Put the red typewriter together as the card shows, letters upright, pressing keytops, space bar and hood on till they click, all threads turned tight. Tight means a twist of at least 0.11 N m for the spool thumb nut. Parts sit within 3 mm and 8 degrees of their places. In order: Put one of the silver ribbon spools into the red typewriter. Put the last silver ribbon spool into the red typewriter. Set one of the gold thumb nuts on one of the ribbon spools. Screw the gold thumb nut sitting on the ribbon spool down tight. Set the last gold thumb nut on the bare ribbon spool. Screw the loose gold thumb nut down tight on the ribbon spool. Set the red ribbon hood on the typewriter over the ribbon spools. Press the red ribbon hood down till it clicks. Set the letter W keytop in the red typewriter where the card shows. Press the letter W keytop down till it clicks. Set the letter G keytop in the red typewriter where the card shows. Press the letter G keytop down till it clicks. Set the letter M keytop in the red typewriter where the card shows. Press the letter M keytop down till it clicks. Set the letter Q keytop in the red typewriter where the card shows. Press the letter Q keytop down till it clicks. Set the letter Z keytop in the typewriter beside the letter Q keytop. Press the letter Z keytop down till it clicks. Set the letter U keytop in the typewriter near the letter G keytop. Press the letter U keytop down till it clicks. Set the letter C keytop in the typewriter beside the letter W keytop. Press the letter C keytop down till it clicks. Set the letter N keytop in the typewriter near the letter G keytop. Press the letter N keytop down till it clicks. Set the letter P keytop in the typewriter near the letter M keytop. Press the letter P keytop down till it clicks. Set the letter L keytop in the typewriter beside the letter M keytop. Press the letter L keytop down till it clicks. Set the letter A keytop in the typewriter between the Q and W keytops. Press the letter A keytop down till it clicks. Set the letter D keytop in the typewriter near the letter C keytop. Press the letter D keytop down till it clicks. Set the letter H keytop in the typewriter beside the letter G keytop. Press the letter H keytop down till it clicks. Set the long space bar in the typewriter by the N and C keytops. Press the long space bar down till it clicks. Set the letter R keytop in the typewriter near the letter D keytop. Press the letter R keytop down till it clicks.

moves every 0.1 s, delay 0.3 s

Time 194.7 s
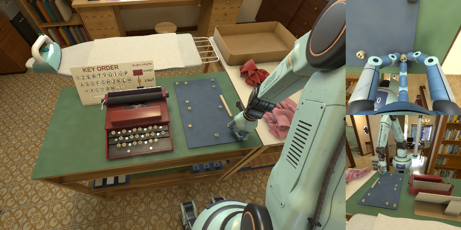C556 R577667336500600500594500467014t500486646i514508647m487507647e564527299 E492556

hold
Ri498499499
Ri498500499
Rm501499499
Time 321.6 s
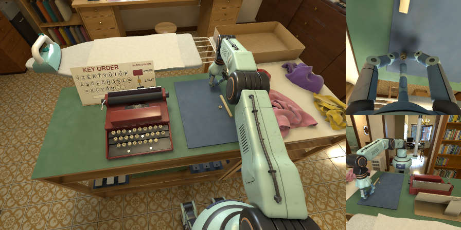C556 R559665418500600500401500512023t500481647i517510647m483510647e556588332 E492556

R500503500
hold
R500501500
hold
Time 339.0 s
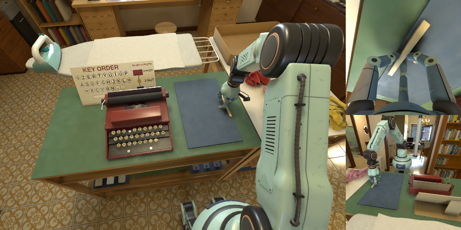C556 R570667381500600500402500480015t500482646i513508645m488508645e560546317 E492556

R500497500t500512495i497494498m502492498
R500492500500499500500
R499485499500497500500t500511495i497493497m503491496
R497478496500495500500
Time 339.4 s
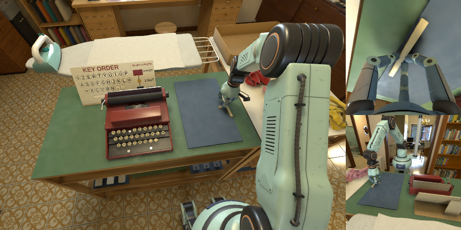C556 R570667381500600500402500480011t500482646i510507644m493507644e560546317 E492556

R492476489501492500500
R486476481501489500500i498493498m502490497
R480480474500488500500
R476487470500488500500
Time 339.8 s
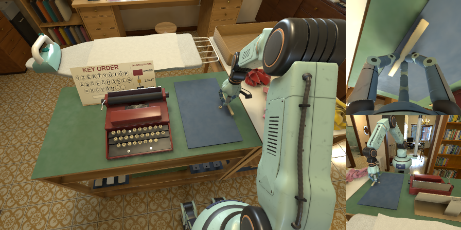C556 R569659380500600500403500474011t500482646i510507644m492507644e559540312 E492556

R475493469500488500500t500510495i493495495m508494494
R475497468500488500500
R474499468500488500500
R473499469500487500500
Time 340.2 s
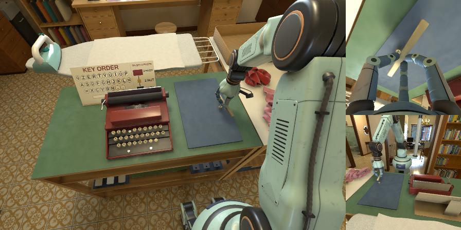C556 R560652368500600502410501457011t500482646i510507644m492506644e554529303 E492556

R473500469501487500500i496494497m505493496
R473500470501488500500
R472500470500488500500
R472500471500488500500
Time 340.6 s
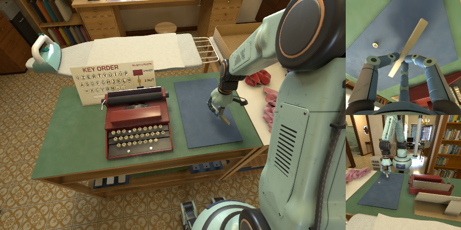C556 R549651354500600503420502441010t500482646i508507643m494507643e549522295 E492556

R471500472500488500500
R470499472500488501500
R469500473500488500500m505492497
R469500475500488500500
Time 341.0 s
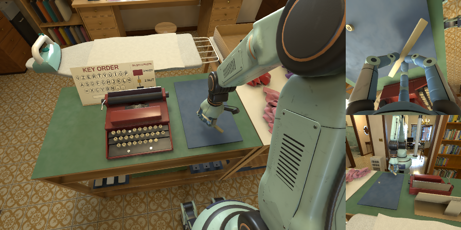C556 R536651341500600505432504427010t500482646i508507643m494507643e544518288 E492556

R467500477500488500500
R466500478501487500500
R465500479501488500500
R463500480500488500500m504491496
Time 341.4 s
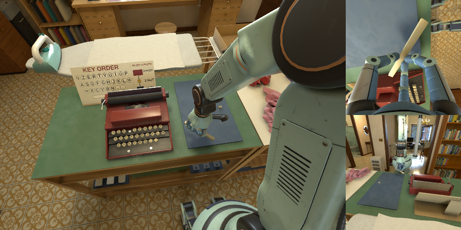C556 R523651329500600505447504415010t500482646i508507643m494507644e539515282 E492556

R463500483500488500500
R463500486500488500500
R461500487501487500500
R461501489501488500500i495495497m506494495
